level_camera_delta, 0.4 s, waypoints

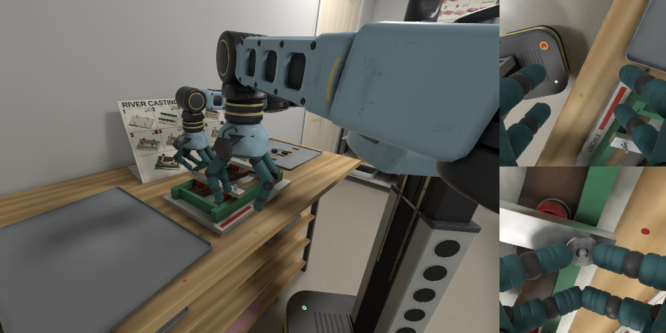R -159 297 655, 1 100 5, -94 -1 33, 11, tips 19 -14 108, 19 14 108, -19 5 108, -19 -6 108. L -7 205 351, 0 100 0, -95 0 32, 56, tips 19 36 131, 19 -36 131, -19 -36 131, -19 36 131. Base. Camera 376, 1 39 92, 100 -4 0

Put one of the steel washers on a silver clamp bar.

R500505500500500500498t500500500i500499499m500500500r500500500 L500500500500500500501i500500500m500500500r500500500 B500500500
